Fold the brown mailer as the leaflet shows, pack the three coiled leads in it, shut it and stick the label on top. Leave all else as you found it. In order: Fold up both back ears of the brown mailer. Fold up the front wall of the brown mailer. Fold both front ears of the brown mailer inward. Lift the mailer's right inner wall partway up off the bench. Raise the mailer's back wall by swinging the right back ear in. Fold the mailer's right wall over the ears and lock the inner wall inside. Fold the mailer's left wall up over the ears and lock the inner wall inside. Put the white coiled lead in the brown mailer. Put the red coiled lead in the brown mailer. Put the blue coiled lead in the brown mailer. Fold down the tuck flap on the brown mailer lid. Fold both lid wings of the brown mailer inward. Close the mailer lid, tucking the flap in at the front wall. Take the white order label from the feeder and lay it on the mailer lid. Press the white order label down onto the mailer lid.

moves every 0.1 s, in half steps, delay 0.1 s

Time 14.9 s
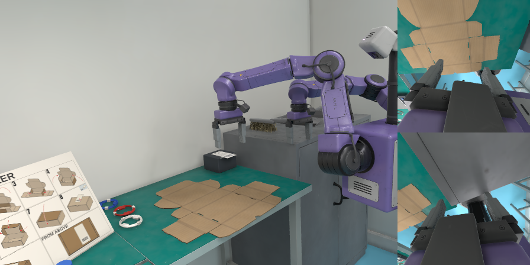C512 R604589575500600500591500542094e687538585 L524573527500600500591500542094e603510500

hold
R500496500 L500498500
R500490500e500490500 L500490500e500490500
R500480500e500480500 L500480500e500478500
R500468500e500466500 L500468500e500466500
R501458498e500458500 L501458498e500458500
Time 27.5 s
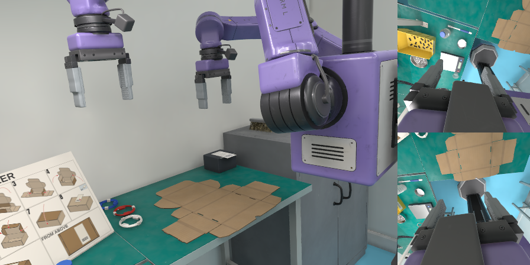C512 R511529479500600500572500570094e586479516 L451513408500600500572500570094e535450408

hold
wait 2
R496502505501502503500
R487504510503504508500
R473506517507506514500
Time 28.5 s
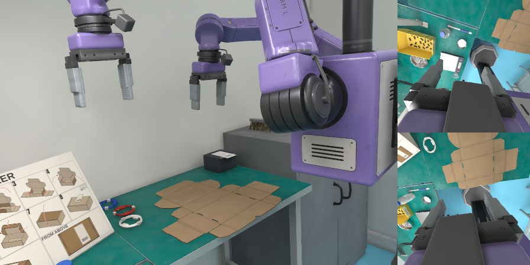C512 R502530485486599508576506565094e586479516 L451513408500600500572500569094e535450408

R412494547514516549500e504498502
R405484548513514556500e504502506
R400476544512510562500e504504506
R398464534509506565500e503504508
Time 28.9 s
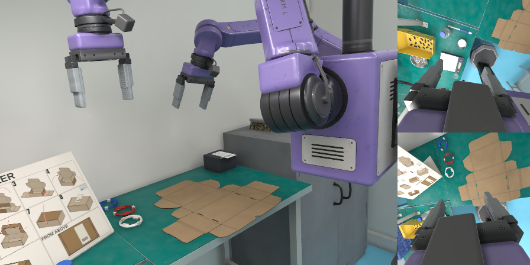C512 R486529493458589519577524559094e586480517 L451513408500600500572500569094e535450408

R399456522506500568500e503504508
R403448508499492569500e503504508
R413446491495484567500e503504508
R425446472489474565500e505504509
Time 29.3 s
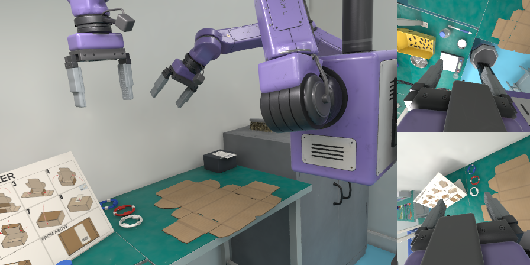C512 R468521497425563520561552560094e586480517 L451513408500600500572500569094e535450408

R440452457485466559500e504506511
R458464451480458550500e504512515
R475484463481454540500e506522522
R491514485482452527500e508532532
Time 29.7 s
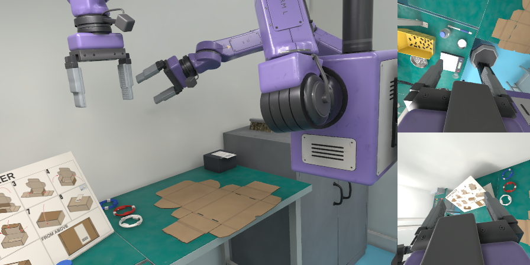C512 R457513490406534498525574563094e587482520 L451513408500600500572500569094e535450408

R509550510484454511500e511542540
R526590531488456493500e513550545
R544626545493460475500e513556545
R561658557500466461500e515556541
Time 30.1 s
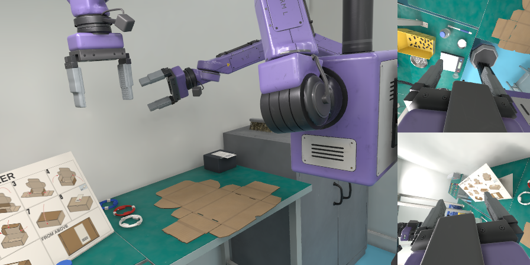C512 R459523492409528468504580559094e589490527 L451513408500600500572500569094e535450408

R581680565505474448500e517550536
R595692578509482439500e519548532
R609694591514490432500e519544528
R621690602520498428500e518542525
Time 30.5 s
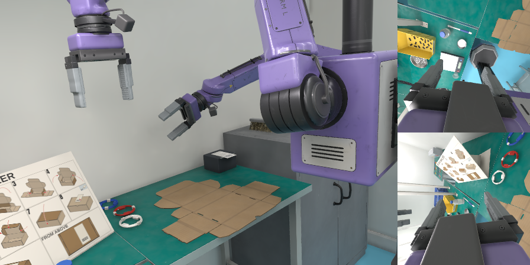C512 R474556504429555456520575563094e593500534 L451513408500600500572500569094e535450408

R629676610525506428500e519536521
R631658615527510431500e516534518
R629638615530514437500e513530514
R623614610529516443500e512532514
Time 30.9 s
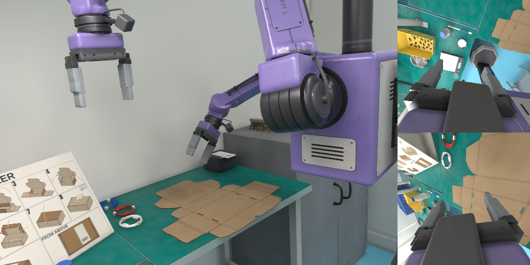C512 R497588524460586469550549571094e596507538 L451513408500600500572500569094e535450408

R611592600530516450500e509526510
R596570590527516457500e509524508
R579552573525514467500e508514506
R561536555519510476500e505512504
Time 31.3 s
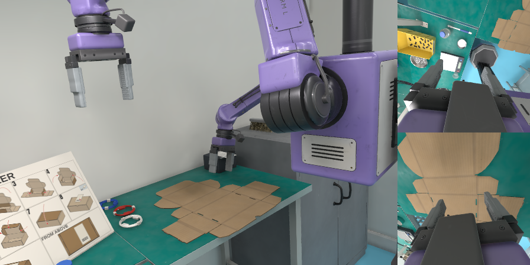C512 R518605543487598488568518571094e599512540 L451513408500600500572500569094e535450408

R541522537513506484500e504504502
R522510520508504491500e500502500
Re502502501
hold
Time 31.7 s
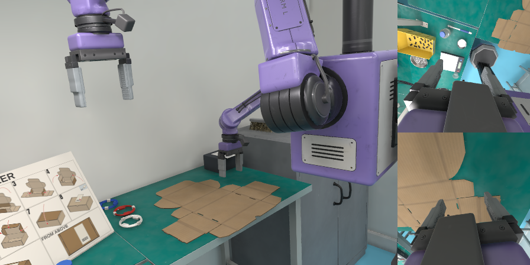C512 R525609549496600496572506569094e599513540 L451513408500600500572500569094e535450408

hold
R500500500
hold
L500502500
L498508506496500498500
L494522515489502495500e483506508
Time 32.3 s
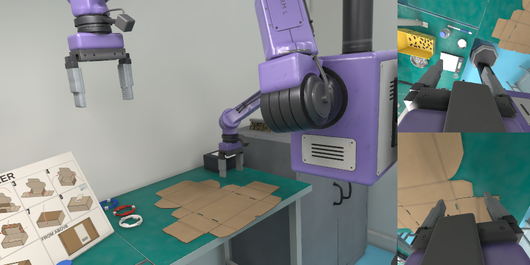C512 R525609549496600497572505569094e599513540 L451513408500600500572500570094e535450408

L491542527482504492500e470508515
L487564540474506489500e455514520
L484586552468508488500e442520529
L483606565464512489500e428530535
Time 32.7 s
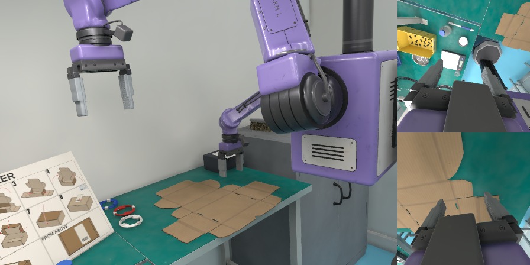C512 R525609549496600497572505569094e599513540 L450522413505599487574505567094e527452412

L486622577463516490500e421538538
L494638589464520493500e415548540
L504650602470524498500e413558541
L514662613478524501500e411570540
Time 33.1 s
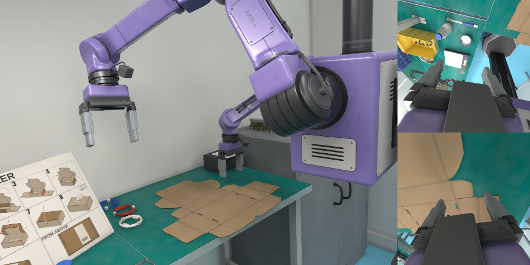C512 R525609549496600497572505569094e599513540 L448545427509593463581515557094e511461419

L529666624488524503500e411580536
L543666632500522504500e413590530
L555658639513516506500e419594522
L563646641524508506500e426598516
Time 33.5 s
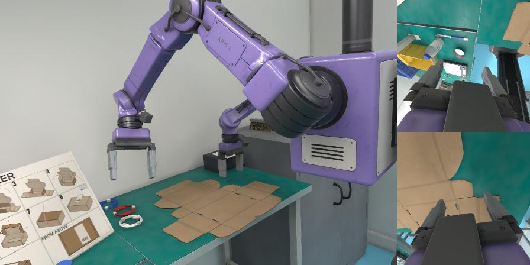C512 R525609549496600497572505569094e599513540 L453575450501589455588520543094e495477426

L569628639531500505500e433600508
L567608633536492502500e442598499
L559586626539486500500e449594491
L548566612539480500500e458586486
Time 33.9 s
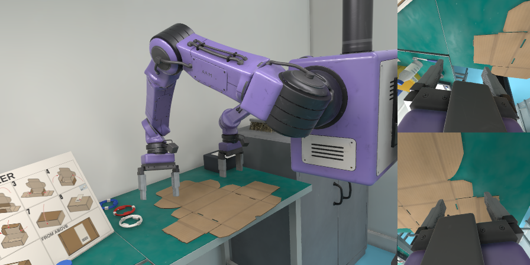C512 R525609549496600497572505569094e599513540 L466598475499596472587514547094e485496428

L532548597538474499500e464578482
L520536580533472499500e471570481
L509524565529474497500e477556482
L503518549522478499500e485544485
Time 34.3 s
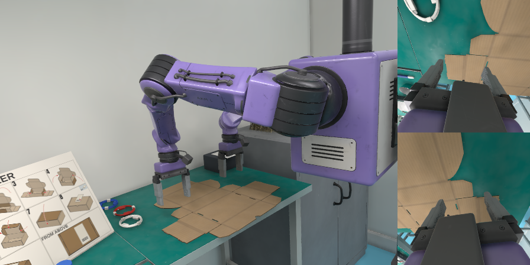C512 R525609549496600497572505569094e599513540 L471607492503600493579502562094e479509425

L498510534518484499500e488528486
L498506519511490500500e493516491
hold
L501500503
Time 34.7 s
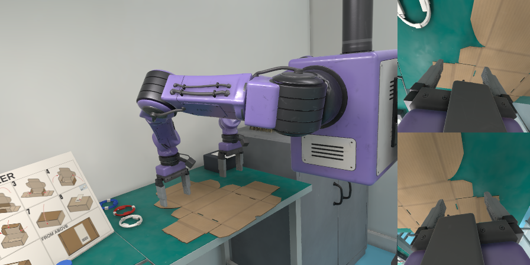C512 R525609549496600496572505569094e599513540 L471609498504600503572495569094e478513423

hold
hold
hold
hold
hold
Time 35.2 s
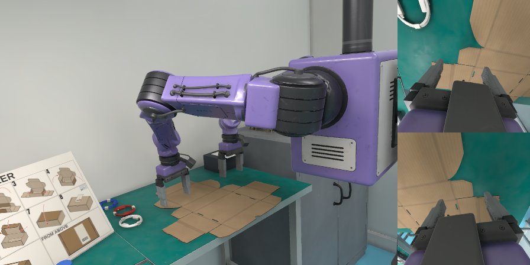C512 R525609549496600496572505569094e599513540 L471609498504600503572495569094e478513424

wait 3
R503516499500500500484 L504514502500502500484
R503530499500502500466 L506530502501502498466
R505546498 L508544506
R503550499500502500464 L508548508500502500497
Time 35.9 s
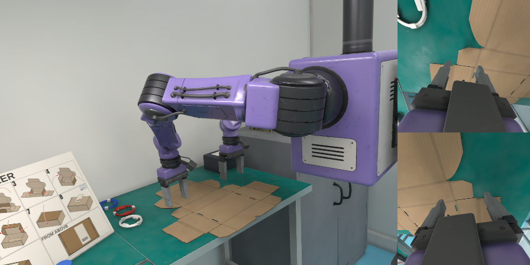C512 R525614549496600496573505568094e598515540 L472614499504600504573494568060e478516425

R502552496 L508552506
R499550497 L508550506
R499540497 L505540504
R499530497 L504530502
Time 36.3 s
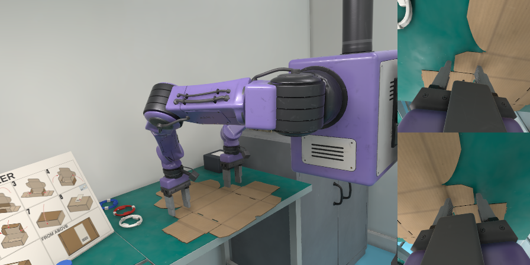C512 R525623549496600496573505568058e596521539 L474623500504600503573495568059e480522429

R499516497 L502516501e501516498
R497506497 L503506503
R492504492 L508502508
R490504489 L510502511501500498500
